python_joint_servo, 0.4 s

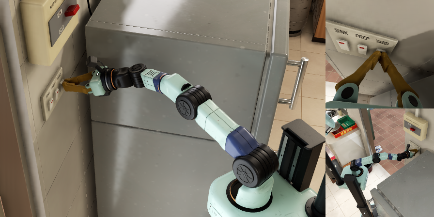R joints 79 64 42 81 33 -91, 292 -554 1326, 68 -66 -31, -70 -71 0, 0. Torso joints 995. Camera 750 572 2246, -44 -62 -64, -83 55 4
arm.servo_j([1.376, 1.118, 0.730, 1.410, 0.574, -1.590])
arm.gripper.move(0.000)
torso.move(0.995)

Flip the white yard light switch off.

arm.servo_j([1.366, 1.199, 0.570, 1.296, 0.578, -1.448])
